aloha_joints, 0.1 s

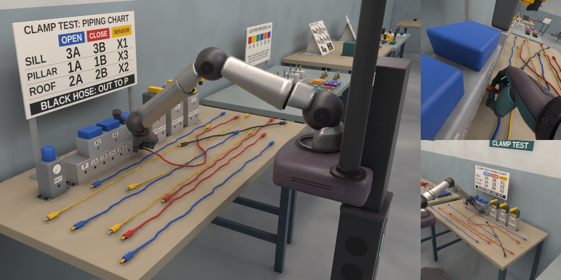R joints -14 71 -6 59 123 -50 -34, 753 -14 24, 42 -8 -91, 5 -99 11, 0, tips 16 38 104, 18 60 109, 7 46 63, -10 43 56, -22 42 51. Torso joints 741. Base. Camera -234 1180 671, 46 -81 -37, -87 -50 2
[-0.246, 1.246, -0.110, 1.031, 2.140, -0.878, -0.600, 0.00, 0.016, 0.038, 0.104, 0.018, 0.060, 0.109, 0.007, 0.046, 0.063, -0.010, 0.043, 0.056, -0.022, 0.042, 0.051, 0.741, 0.000, 0.000, 0.000]

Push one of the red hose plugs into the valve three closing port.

[-0.248, 1.252, -0.104, 1.014, 2.141, -0.884, -0.612, 0.00, 0.015, 0.038, 0.104, 0.018, 0.059, 0.109, 0.007, 0.046, 0.063, -0.010, 0.042, 0.056, -0.021, 0.042, 0.051, 0.741, 0.000, 0.000, 0.000]
